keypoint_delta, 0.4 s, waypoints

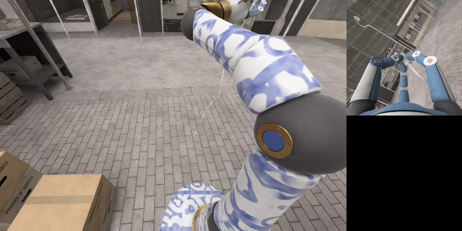R 258 39 549, 80 -17 57, 13 99 10, 11, tips 0 -11 145, 13 5 146, -15 6 146. Base. Head 0 46. Camera 774, 0 72 70, 100 0 0

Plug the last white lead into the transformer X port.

R499500502502512501499490498t500500500i494499498m506499498 B482499500 E499500
